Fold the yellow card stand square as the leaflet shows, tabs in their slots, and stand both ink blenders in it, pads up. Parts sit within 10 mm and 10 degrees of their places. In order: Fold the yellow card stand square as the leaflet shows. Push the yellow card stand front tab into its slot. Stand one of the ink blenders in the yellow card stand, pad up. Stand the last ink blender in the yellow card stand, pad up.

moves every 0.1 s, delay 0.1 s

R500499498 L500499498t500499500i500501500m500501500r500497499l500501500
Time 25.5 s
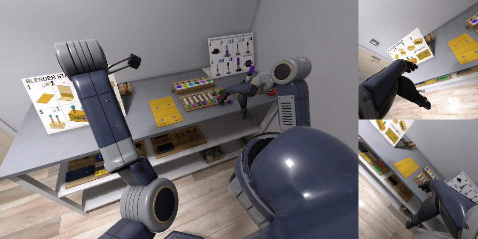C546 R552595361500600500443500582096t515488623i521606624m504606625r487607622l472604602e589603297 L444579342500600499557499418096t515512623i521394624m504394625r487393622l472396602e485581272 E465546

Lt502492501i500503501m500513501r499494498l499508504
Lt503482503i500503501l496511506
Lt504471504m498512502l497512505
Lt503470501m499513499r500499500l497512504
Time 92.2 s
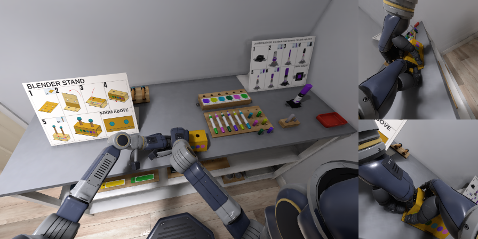C551 R496648341497596527490472596061t523498624i515604624m506544574r490540566l479539560e554630249 L483660334523597510410525465000t527424598i519390622m505460564r485383619l479462554e418622252 E489551

R500500504502501501500 Lr505501499
R500500504502501501500 Lr506502499
R500500504 Lr505503500
hold
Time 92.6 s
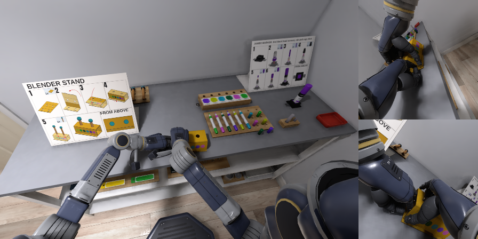C551 R496648342497596529490471595062t522497624i515604624m506544574r490540566l479539560e554630249 L483660333524597510410525465000t527424598i519389622m505460564r488388619l479462554e418623252 E489551

Lr501498500
Lr498498501
Lr495499501
Lr493498500
R500499503503500501500 Lr497499500
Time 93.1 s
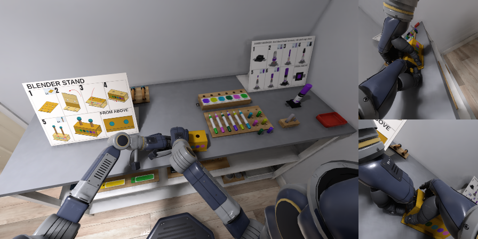C551 R496648342497596529490471595063t522496624i515604624m506544574r490540566l479539560e554630249 L483660334523597510410525465000t527424598i519390622m505460564r487388620l479462554e418623252 E489551

Lr500498499
R501500503503500501500 Lr503500499
R501500504504501500500
hold
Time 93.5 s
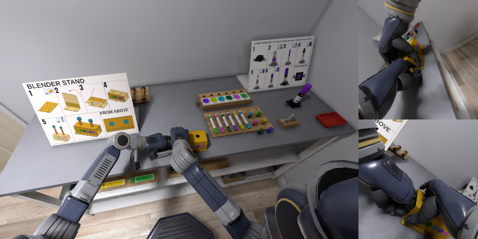C551 R496648343496595532490468594064t523495624i515604624m506544574r490540566l479539560e554630248 L483660334523597510410525465000t527424598i518390622m505460564r486388620l479462554e418623252 E489551

R500500505503500501500 Lr502499500
Lr503498500
R500501505503501501500 Lr503497500
R500501506
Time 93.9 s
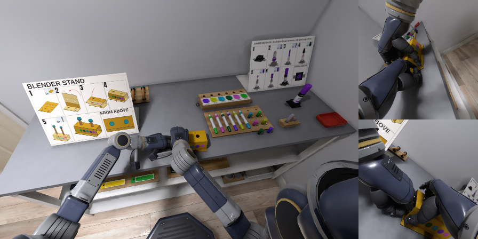C551 R496648343496594533490466594065t523494624i515604624m506544574r490540566l479539560e554630247 L483660334523597510410525465000t527424598i518390622m505460564r488387620l479462554e418622252 E489551

Lr499500500
Lr498502500
hold
R501501505503501500500
hold
Lr499500500
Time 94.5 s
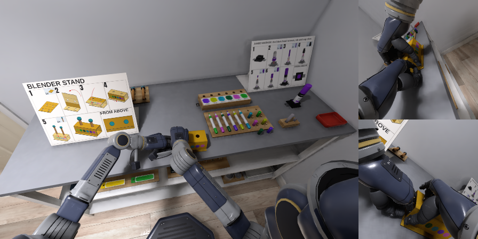C551 R496648344496594534490466593065t522494624i515604624m506544574r490540566l479539560e554630248 L483660334523597510410525465000t527424598i518390622m505460564r487388620l479462554e418622253 E489551

hold
Lr498499499
R500501506 Lr500499500
R500500506
Lr502499500
Lr501500500
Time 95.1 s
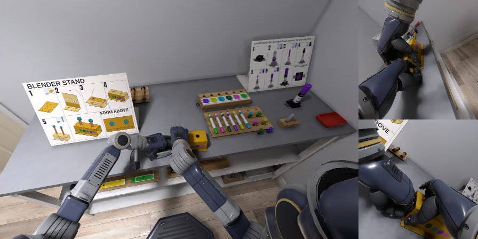C551 R496648344497594534490466593066t522493624i515604624m506544574r490540566l479539560e554630248 L483660334523597510410525465000t527424598i518390622m505460564r486387620l479462554e418622253 E489551

R501499505
Lr499501500
hold
Lr499501499
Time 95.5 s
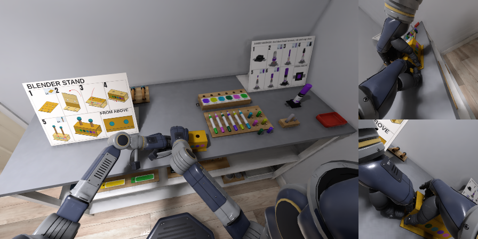C551 R496648344497594535490465593066t523493624i515604624m506544574r490540566l479539560e554630248 L483660334523597509410525465000t527424598i518390622m505460564r487387620l479462554e418622252 E489551

hold
Lr499499499
R500500505 Lr500496498
Lr500494498
R500500506
hold
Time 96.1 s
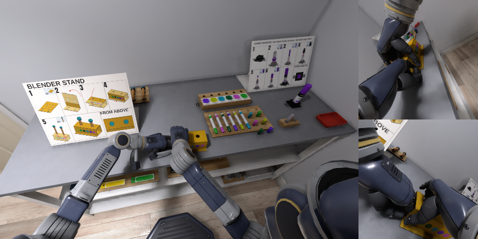C551 R496648344497594535490465593066t522493624i515604624m506544574r490540566l479539560e554630248 L483660334523597509410525465000t527424598i518390622m505460564r487389620l479462554e418622253 E489551

R500500505503501501500 Lr500496499
R501500504
R501501504504500501500 Lr500498500
Lr499501501
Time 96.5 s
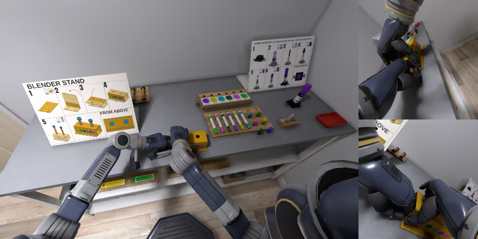C551 R495648345496593536491464593066t522493624i515604624m506544574r490540566l479539560e554630248 L483660334523597509410525465000t527424598i518390622m505460564r487385619l479462554e418622252 E489551

R501502505504501500500 Lr499504501
R501503505504501500500
R500503505504501501500 Lr500502500
R501504505
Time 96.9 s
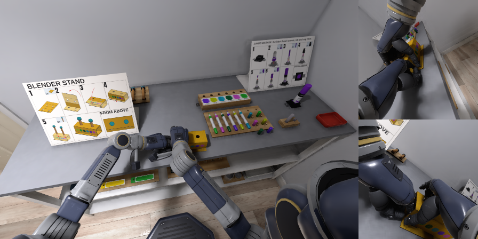C551 R495648345496592538490462592066t523493624i515604624m506544574r490540566l479539560e554630246 L483660334523597510410525465000t527424598i518390622m505460564r486388620l479462554e418622253 E489551

hold
Lr501499500
R501504506503501500500 Lr502499500
Lr502499499
R501503505 Lr501500500
R501502503502501500500 Lr499500500
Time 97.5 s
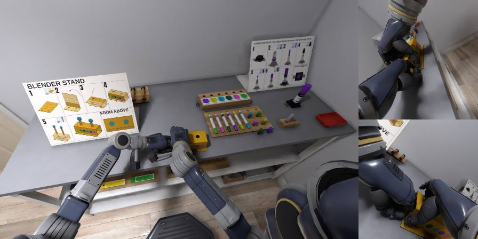C551 R495648345495592539490461591066t522493624i515604624m506544574r490540566l479539560e553630246 L483660334523597510410525465000t527424598i518390622m505460564r488387620l479462554e418622253 E489551

R501501500501501500500 L503509495499503506500r498500500
R501500497500501500500 Lr497500500
R501499495499501500500 Lr497500500
R501498493497500500500
